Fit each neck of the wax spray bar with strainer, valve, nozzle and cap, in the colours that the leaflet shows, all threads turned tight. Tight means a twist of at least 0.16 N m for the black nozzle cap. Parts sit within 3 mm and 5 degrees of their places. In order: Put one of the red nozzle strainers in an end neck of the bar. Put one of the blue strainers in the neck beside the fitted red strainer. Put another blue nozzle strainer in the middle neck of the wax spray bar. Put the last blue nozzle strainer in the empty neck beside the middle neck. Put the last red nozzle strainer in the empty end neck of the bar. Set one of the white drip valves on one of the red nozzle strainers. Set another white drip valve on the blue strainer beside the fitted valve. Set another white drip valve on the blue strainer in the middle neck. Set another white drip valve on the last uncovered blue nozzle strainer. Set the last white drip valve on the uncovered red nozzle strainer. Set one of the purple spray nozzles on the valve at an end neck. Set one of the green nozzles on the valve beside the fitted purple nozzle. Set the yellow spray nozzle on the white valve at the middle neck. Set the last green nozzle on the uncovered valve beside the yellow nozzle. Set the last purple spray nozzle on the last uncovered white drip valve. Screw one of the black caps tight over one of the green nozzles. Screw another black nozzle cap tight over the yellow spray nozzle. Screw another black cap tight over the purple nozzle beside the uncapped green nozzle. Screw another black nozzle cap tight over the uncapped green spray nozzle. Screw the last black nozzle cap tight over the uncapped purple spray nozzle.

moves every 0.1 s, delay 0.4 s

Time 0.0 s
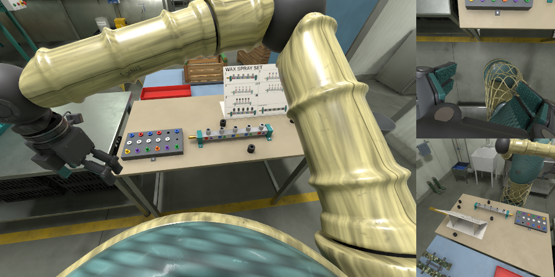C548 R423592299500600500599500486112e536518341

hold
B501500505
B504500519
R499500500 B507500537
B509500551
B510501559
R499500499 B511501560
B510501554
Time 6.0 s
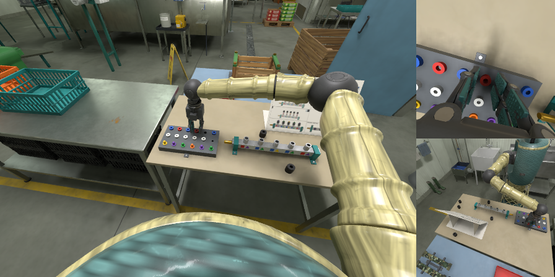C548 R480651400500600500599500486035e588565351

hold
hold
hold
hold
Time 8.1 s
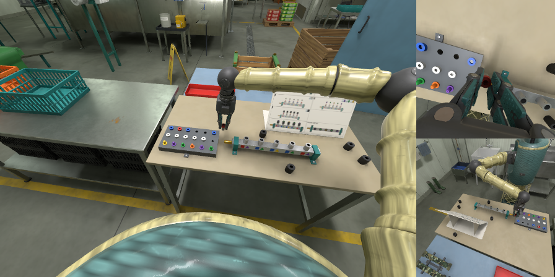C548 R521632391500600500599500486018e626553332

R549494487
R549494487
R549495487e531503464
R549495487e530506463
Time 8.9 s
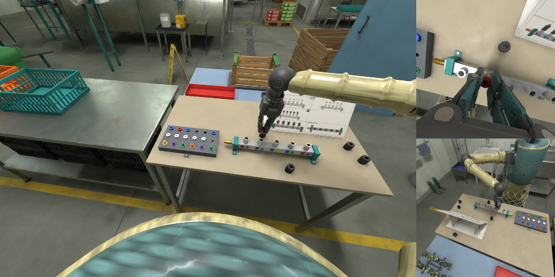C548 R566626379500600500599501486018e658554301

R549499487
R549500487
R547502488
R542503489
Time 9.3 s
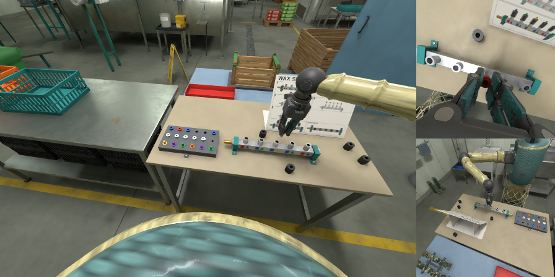C548 R588625374500600500599500486018e669557284

R530506492
R519508495e505508487
R508506498e503508494
Re501502498
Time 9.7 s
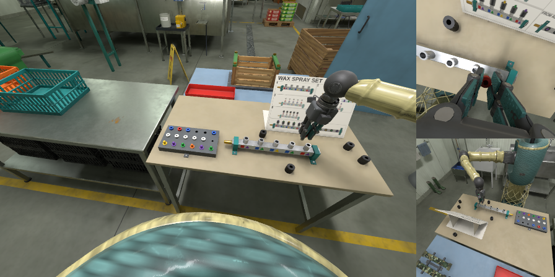C548 R609626369500600500599501486018e676560268

R499499500
hold
hold
hold
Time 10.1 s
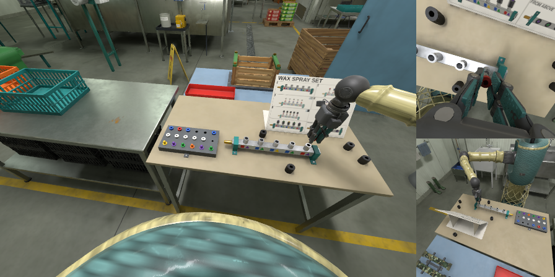C548 R615628368500600500599500486018e677562264

hold
hold
hold
R498499500
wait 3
R500500500
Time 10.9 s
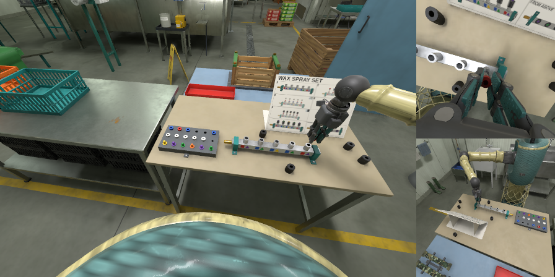C548 R615628368500600500599500486018e677562264

R501503501
R501505501
R500505500
R500504500
R500504500
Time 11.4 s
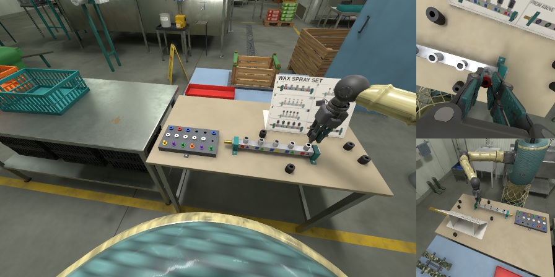C548 R614628368500600500599500486018e677562264

R499505500
R499505500
R499505500
R499505500
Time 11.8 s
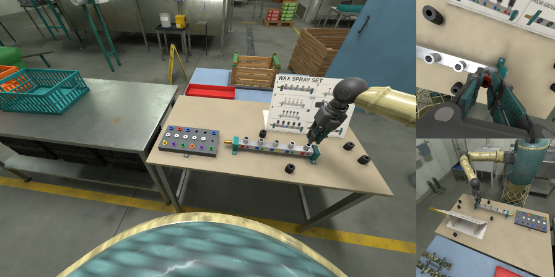C548 R615630368500600500599500486018e677562265

R499504500
R500504500
R499504500
R499505500
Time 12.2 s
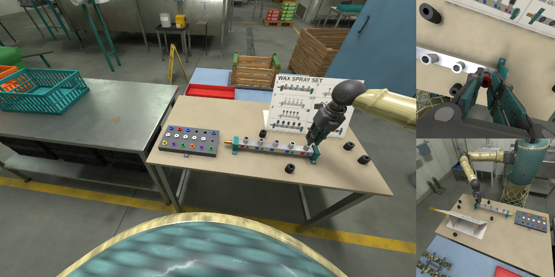C548 R615633368500600500599500486018e677563265

R499505500
R499504500
R499504499
R499505500
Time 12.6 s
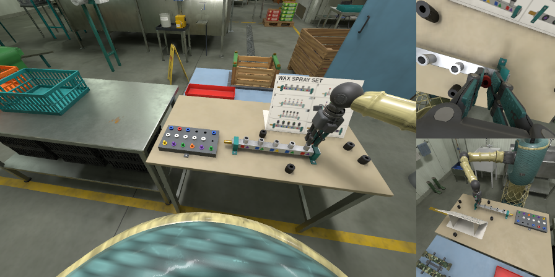C548 R615635368500600500599500486018e677563265

R500505500
R500504500
R499504500
R499499500
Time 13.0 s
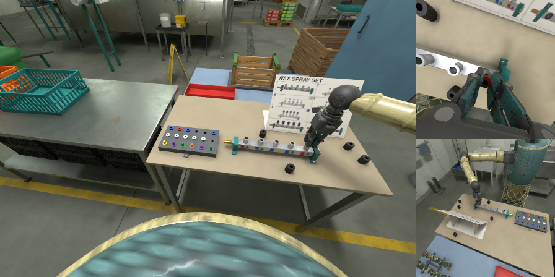C548 R615637368500600500599500486018e677564265

hold
hold
hold
hold
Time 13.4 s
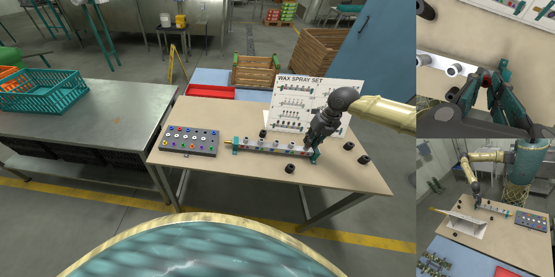C548 R615639368500600500599500486018e677564266

hold
R499500500500500500517
hold
hold
hold
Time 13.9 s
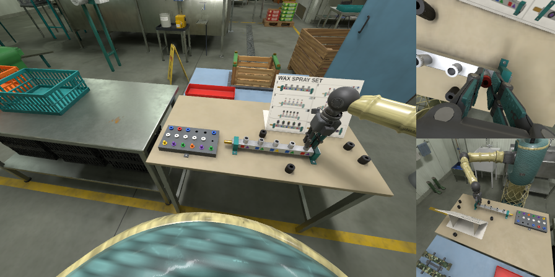C548 R615639368500600500599500486018e677564265

hold
hold
R500494499
R496489500
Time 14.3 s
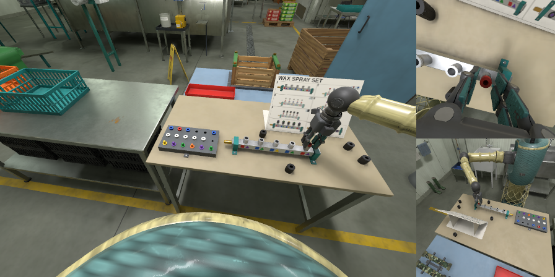C548 R615639368500600500599500486035e677564265

R480488505
R463490510
R453493514
R450496514
R450498513e482494538
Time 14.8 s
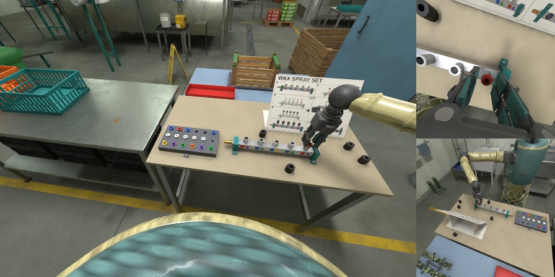C548 R611635369500600500599500485035e676562268

R450499513e480497539
R450499514e478496539
R449500514e476496539
R449501513
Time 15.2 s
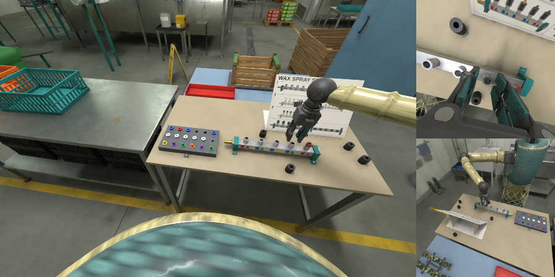C548 R590633375500600500599500486035e669558284

R450501514
R451501514
R450502514
R450503514
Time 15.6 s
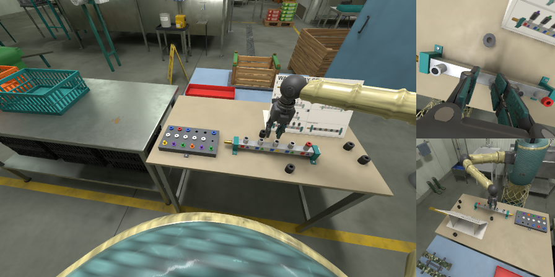C548 R567634380500600500599500486035e658556302

R451504513e465502534
R451504513e465504532
R450505513e463503531
R451506514e461503530
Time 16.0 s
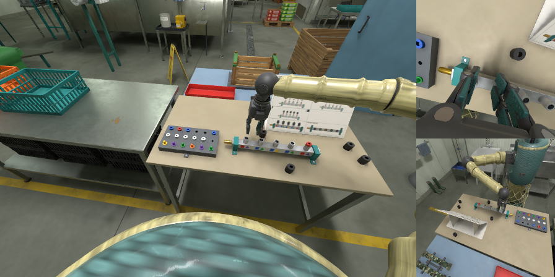C548 R545635386500600500599500486035e643554318

R451508514e461506528
R454511513
R459514511
R471514508
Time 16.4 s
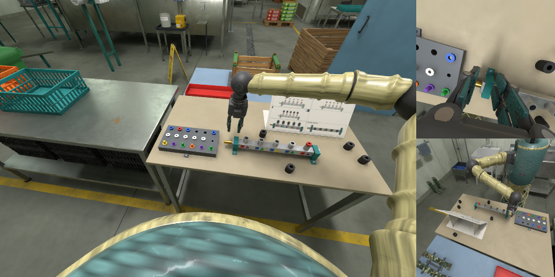C548 R523637392500600500599500486035e626556332

R484513504
R494508501
hold
hold
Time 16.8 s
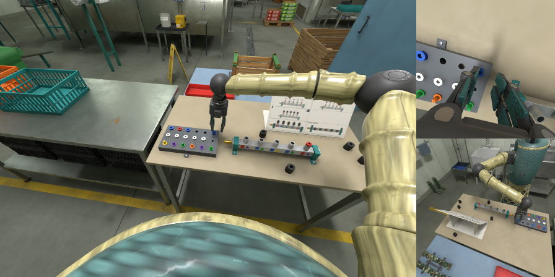C548 R505643397500600500599500486035e611559342

hold
hold
hold
R501500500
hold
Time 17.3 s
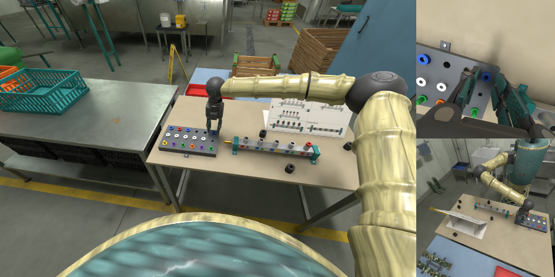C548 R504645397500600500599500486035e609560343

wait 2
R500506500
R500513500
R499515500
R499513500
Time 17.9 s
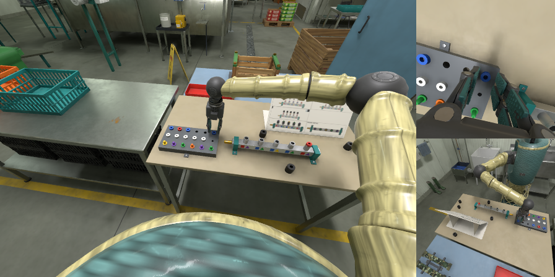C548 R504645397500600500599500486035e610560343

R500508499
hold
hold
R500499500500500500475
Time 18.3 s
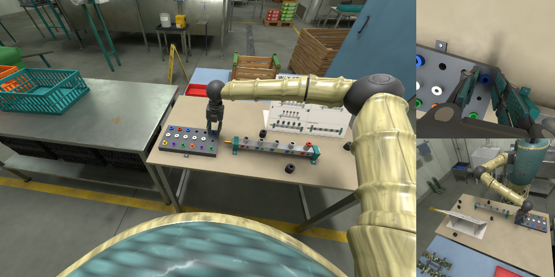C548 R504650397500600500599500486035e609563343

hold
hold
hold
hold
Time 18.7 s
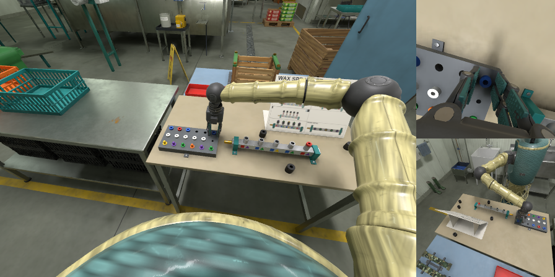C548 R504651397500600500599500486035e609563343

hold
hold
hold
hold
hold
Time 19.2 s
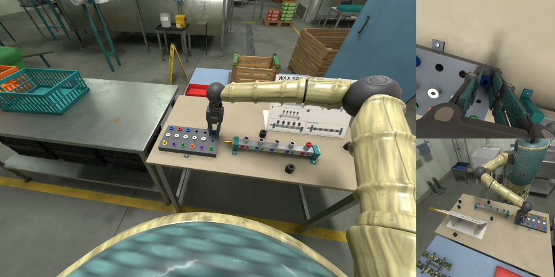C548 R504651397500600500599500486019e609563343

R499495500
R499489500
R500482499
R503477498
R515472496
R529471491
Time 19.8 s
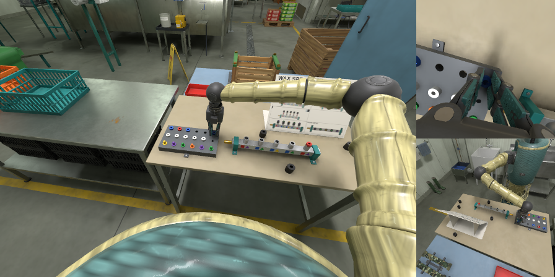C548 R504650397500600500599500486018e609562343

R540476487e536492478
R544482487
R545487487
R546488486
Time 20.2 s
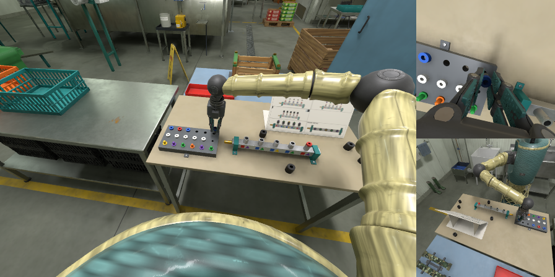C548 R509639396500600501599500486018e616555338

R547489485
R547491485
R546493486
R546493486e532503467
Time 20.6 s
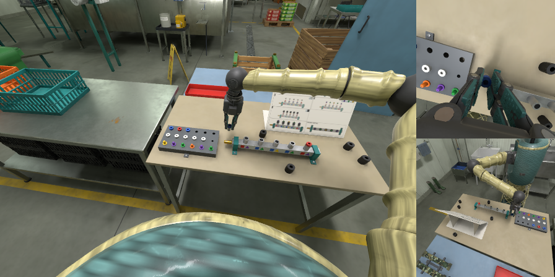C548 R528632390499600501599501486018e634553326

R546494486
R547495486
R547496486
R546497486
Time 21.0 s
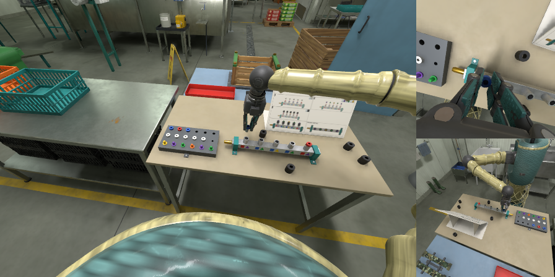C548 R549628384499600501599501486018e649552312

R547499485e525507462
R547501485e523511463
R544504487
R538507489
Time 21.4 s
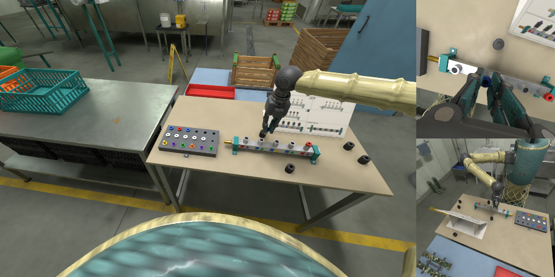C548 R571625378499600501599501486018e662553295

R526510492
R515511495
R506507498
hold
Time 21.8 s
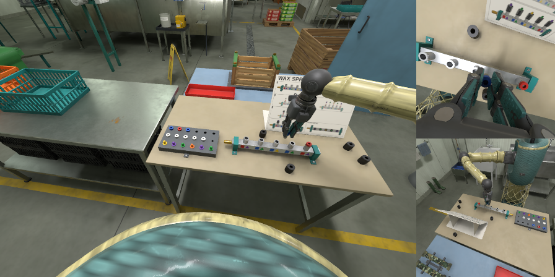C548 R591627372499600500599501486018e671558279

R499500500
hold
hold
hold
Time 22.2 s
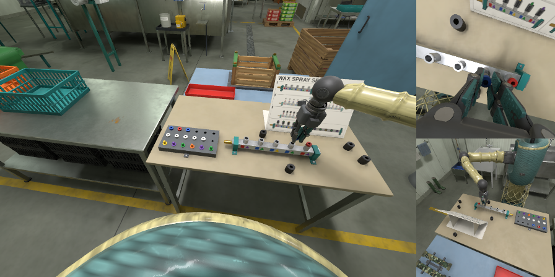C548 R597630370500600500599500486018e673559276

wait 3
R499501500
R499503500
R500504500
R500505499
R499505499
R499504500
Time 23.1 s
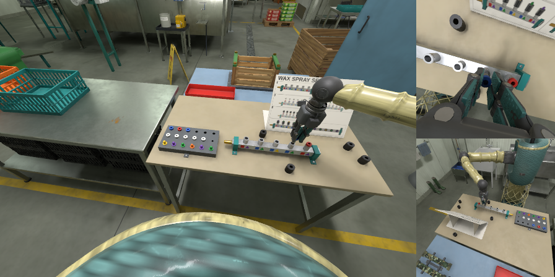C548 R597631370500600500599500486018e673559276

R499504501
R499504500
R499504500
R499504500
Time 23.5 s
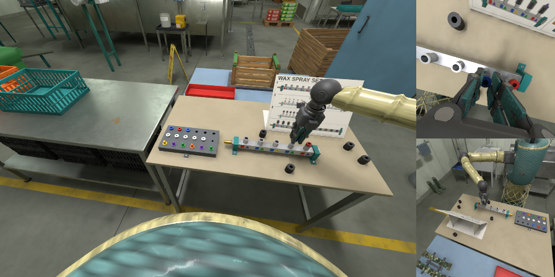C548 R597633370500600500599500486018e673560277

R499504500
R499505500
R499505500
R500504500
